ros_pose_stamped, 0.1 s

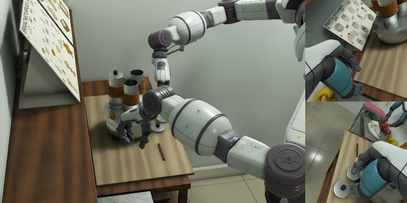R 603 -137 135, -1 0 -100, -6 100 0, 23, tips 21 36 153, 33 79 155, 9 80 155. L 661 304 207, 0 0 -100, -87 49 0, 33, tips 22 -31 153, 34 -84 155, 9 -84 154. Base. Camera 452 1608 1174, 10 -85 -52, -99 -12 1
right_pose: {position: {x: 0.6029, y: -0.1373, z: 0.1352}, orientation: {x: 0.030, y: -1.000, z: 0.001, w: 0.005}}
right_gripper: {position: 0.0231}
right_thumb: {thumb_x: 0.0211, thumb_y: 0.0362, thumb_z: 0.1532}
right_index: {index_x: 0.0334, index_y: 0.0794, index_z: 0.1547}
right_middle: {middle_x: 0.0094, middle_y: 0.0800, middle_z: 0.1548}
left_pose: {position: {x: 0.6608, y: 0.3040, z: 0.2066}, orientation: {x: 0.506, y: -0.862, z: 0.000, w: 0.000}}
left_gripper: {position: 0.0327}
left_thumb: {thumb_x: 0.0220, thumb_y: -0.0311, thumb_z: 0.1535}
left_index: {index_x: 0.0337, index_y: -0.0841, index_z: 0.1545}
left_middle: {middle_x: 0.0091, middle_y: -0.0843, middle_z: 0.1544}
base: {forward: 0.0000, left: 0.0000, turn_left: 0.000}

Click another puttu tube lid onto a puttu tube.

right_pose: {position: {x: 0.6019, y: -0.1382, z: 0.0925}, orientation: {x: 0.029, y: -1.000, z: 0.002, w: 0.004}}
right_gripper: {position: 0.0230}
right_thumb: {thumb_x: 0.0210, thumb_y: 0.0364, thumb_z: 0.1532}
right_index: {index_x: 0.0334, index_y: 0.0800, index_z: 0.1547}
right_middle: {middle_x: 0.0095, middle_y: 0.0801, middle_z: 0.1548}
left_pose: {position: {x: 0.6603, y: 0.3039, z: 0.2055}, orientation: {x: 0.506, y: -0.862, z: -0.001, w: 0.002}}
left_gripper: {position: 0.0325}
left_thumb: {thumb_x: 0.0218, thumb_y: -0.0312, thumb_z: 0.1535}
left_index: {index_x: 0.0342, index_y: -0.0846, index_z: 0.1547}
left_middle: {middle_x: 0.0093, middle_y: -0.0842, middle_z: 0.1548}
base: {forward: -0.0001, left: 0.0000, turn_left: 0.000}
